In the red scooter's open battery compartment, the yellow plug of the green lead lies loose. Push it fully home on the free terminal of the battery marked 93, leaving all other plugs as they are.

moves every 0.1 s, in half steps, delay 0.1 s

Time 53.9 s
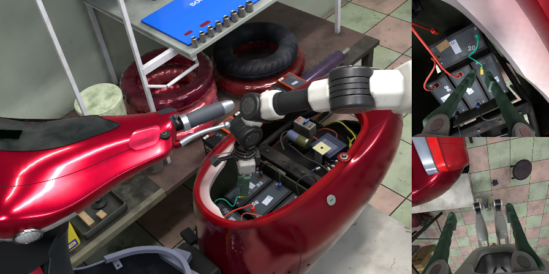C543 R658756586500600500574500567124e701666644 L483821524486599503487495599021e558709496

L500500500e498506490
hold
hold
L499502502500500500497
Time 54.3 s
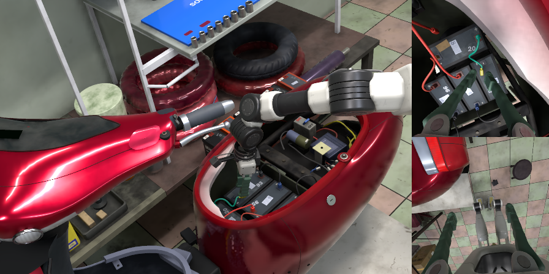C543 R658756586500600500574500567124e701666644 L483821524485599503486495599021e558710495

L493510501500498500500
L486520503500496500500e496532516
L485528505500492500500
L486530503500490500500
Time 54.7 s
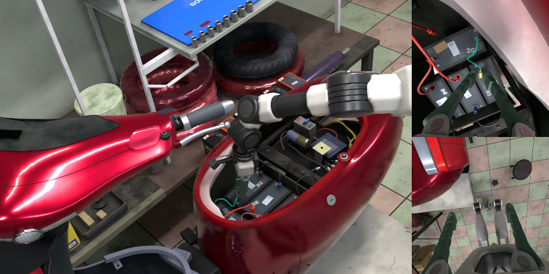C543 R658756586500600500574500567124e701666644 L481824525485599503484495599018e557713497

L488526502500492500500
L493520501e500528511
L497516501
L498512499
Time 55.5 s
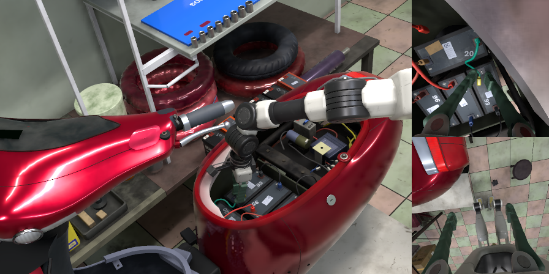C543 R658756587500600500574500567124e701666644 L479830525485599502479495598018e557722502

hold
hold
hold
hold
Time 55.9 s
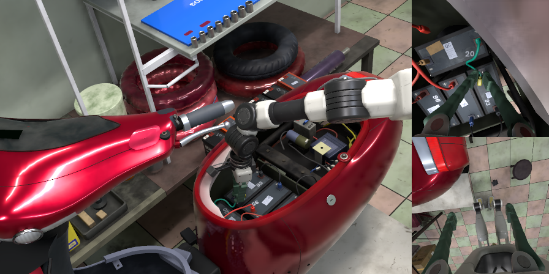C543 R658756586500600500574500567124e701666644 L479830525486599502479495598010e557722502

hold
hold
L499492502498500504500
L498484499497500507500
L493478497496496516500
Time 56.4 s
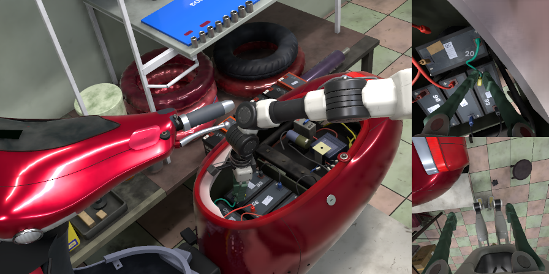C543 R657756586500600500574500567124e701666644 L479829525484599501479495598010e557721501

L487476495493494523500
L480480496491494527500
L474486495490494528500
L472490495490494528500
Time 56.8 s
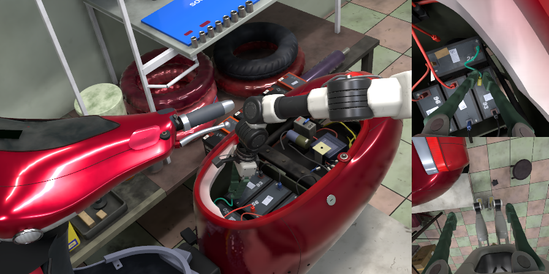C543 R658756586500600500574500567124e701666644 L476825524467594494475497597010e557715495

L474494495490494528500e499504497
L476498496490494528500e500514496
L480502496488496528500e498522499
L488506497491496522500e499522497
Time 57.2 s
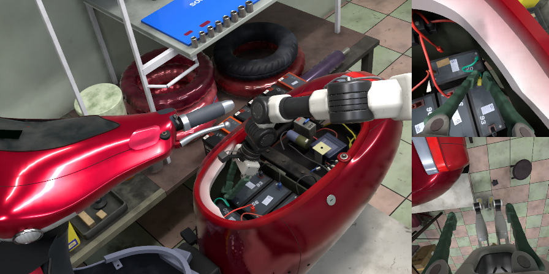C543 R658756586500600500574500567124e701666644 L470824523449585486471499596010e557716494

L496508498494498515500e499520497
L500506500e500514496
Le499504502
hold
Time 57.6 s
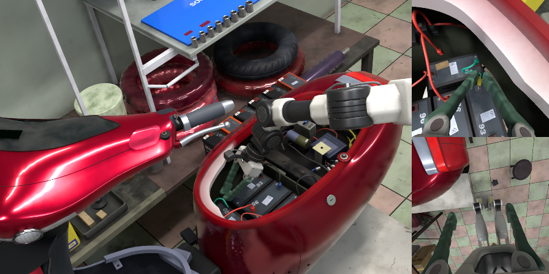C543 R658756586500600500574500567124e701666644 L469825523441579481470500595010e557720494

hold
L504506500
L508510501e499510497
L508514501e499514497
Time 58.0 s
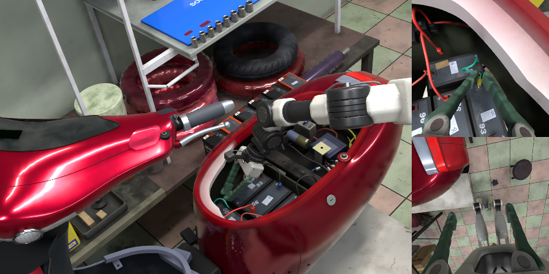C543 R658756586500600500574500567124e701666644 L470826523441579482470500595010e557720494

L504512502500500500508e500514496
L504508502e500504500
L506502502500500500500
L507498503
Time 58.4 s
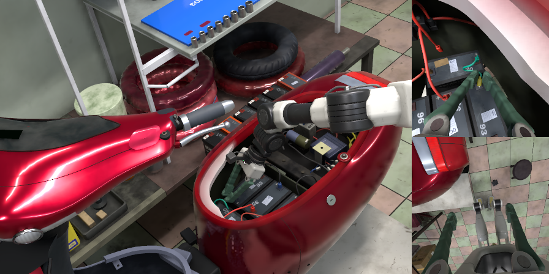C543 R658756586500600500574500567124e701666644 L470827523441578481470500595010e557722493

L509498504
L512498503501498498500e499510491
L514498504501494498500e499520491
L514498504501490498506e500522494
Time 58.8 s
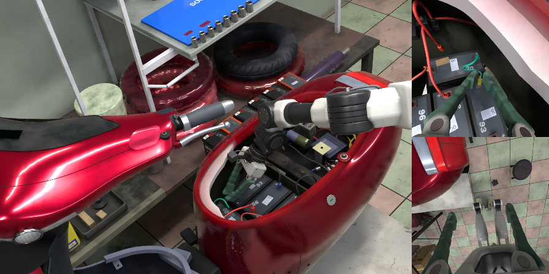C543 R658756586500600500574500567124e701666644 L471826523441578481468500595011e557722493

L514498504501488498500e500526500
L515500506501488498500e500530504
L515500506498486499500e501538507
L516502509500486500500e502544512
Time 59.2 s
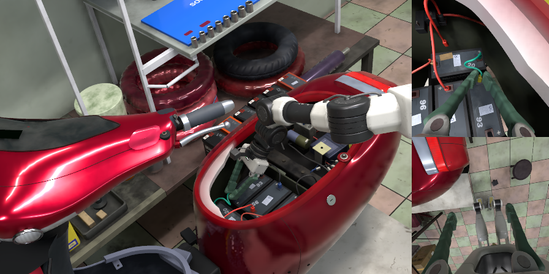C543 R658756586500600500574500567124e701666644 L474825524443579475460500592011e557728492

L515504506501486498500e503542508
L510504502501490498500e502526505
hold
hold
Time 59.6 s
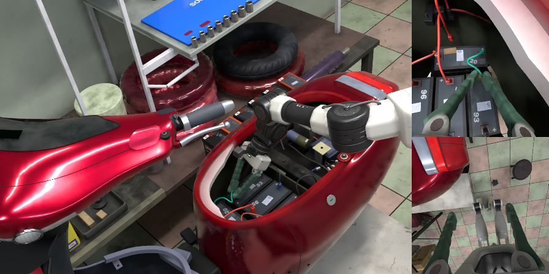C543 R658756586500600500574500567124e701666644 L476826525446579471452500588010e558735493

hold
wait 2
L502502501498500499490
hold
hold
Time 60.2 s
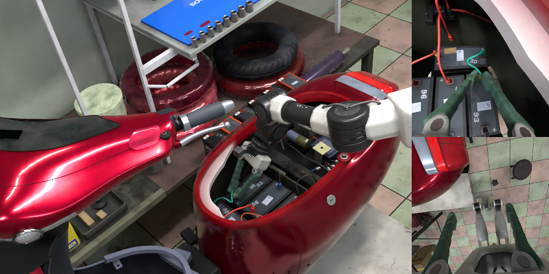C543 R658756586500600500574500567124e701666644 L476826525446578470452500588010e558736494

hold
L502506501
L502512501
L502520501
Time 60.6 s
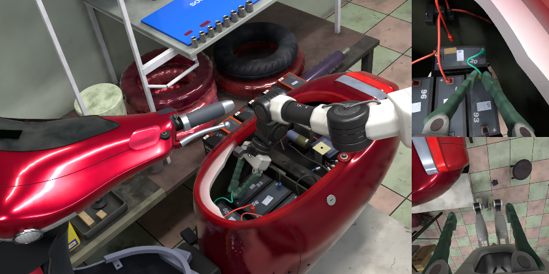C543 R658756586500600500574500567124e701666644 L476826525445578470452500588009e557736494

L502526501
L502530501
L500534500
L501530498
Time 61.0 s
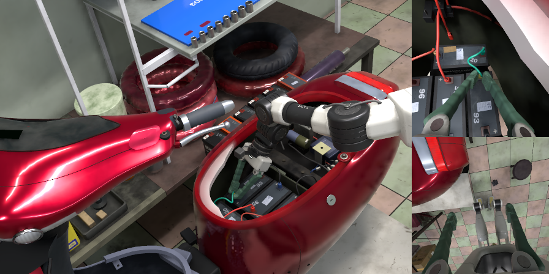C543 R658756586499600500574500567124e701666644 L476827525445578470452500588010e558737495

L501530498
hold
hold
hold
L501518498
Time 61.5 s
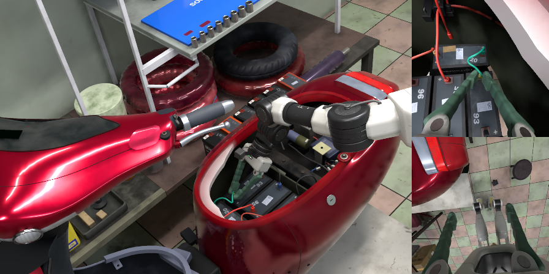C543 R658756586499600500574500567124e701666644 L476828525445578470452500588009e558737495

L500510500
L500502500
L500498500
L500496500
